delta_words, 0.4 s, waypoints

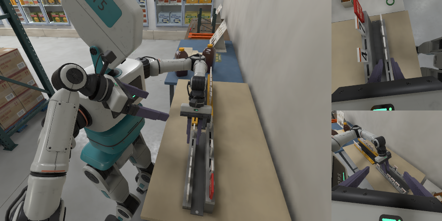R -52 350 473, 67 61 41, 51 2 -86, 128. L 102 618 553, -8 92 -38, -98 -1 19, 30. Base. Camera 734, -2 62 78, 100 3 0

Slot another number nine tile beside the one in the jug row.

R right 0 tipaway 0 L left 7 down 42 near 37 tipaway 0 B500500500
